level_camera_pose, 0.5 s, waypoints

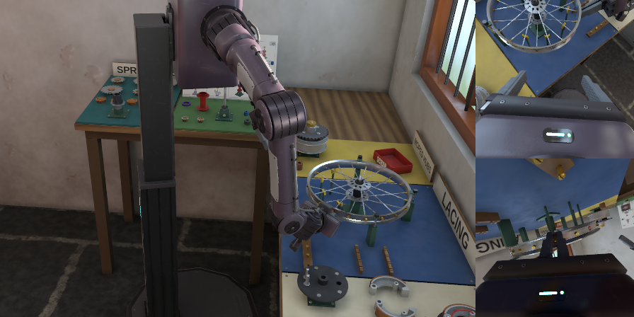R 296 871 1207, 47 42 78, -78 -23 59, 7. L 164 776 1474, 45 76 -47, -72 0 -69, 110. Base. Camera 952, 2 50 87, 100 -4 0
R574718552547542578422477559007 L541694618545576453428500431110 B500500500

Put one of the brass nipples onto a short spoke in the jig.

R574718551530533590430444544000 L541694619
